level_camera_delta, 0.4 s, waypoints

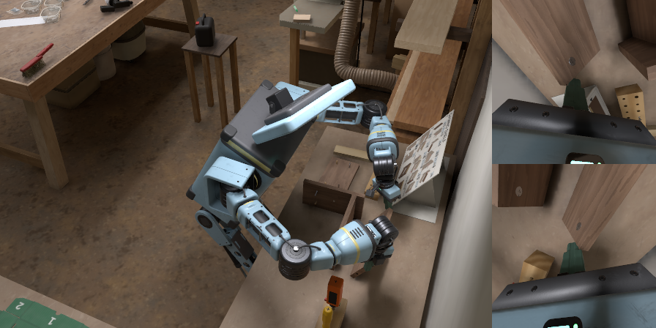R 349 1420 991, -12 99 4, 96 10 25, 0. L 480 1421 1265, 21 97 -9, -39 16 91, 0. Base. Camera 2312, -3 68 73, 100 5 0

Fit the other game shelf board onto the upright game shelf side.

R476486515486500468500 L472487510484501470500 B500500500
